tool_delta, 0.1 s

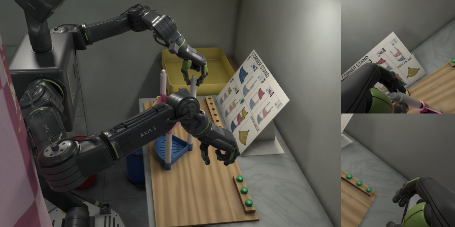R 144 664 702, 1 100 0, 99 -1 12, 35, tips 15 22 124, 23 72 125, 6 72 125, -10 40 66, -21 39 60. L 96 628 1060, 0 100 0, -99 0 -11, 15, tips 15 -31 124, 24 -61 125, 7 -61 125, -10 -43 56, -22 -42 51. Base. Camera 957, 1 59 81, 100 -2 0

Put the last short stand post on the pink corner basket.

R500500500500500500499t500500500i500500500m500500500r500500500l500500499 L500500502500500500485t500492498i499504499m500504499r499500500l500500500 B500500500
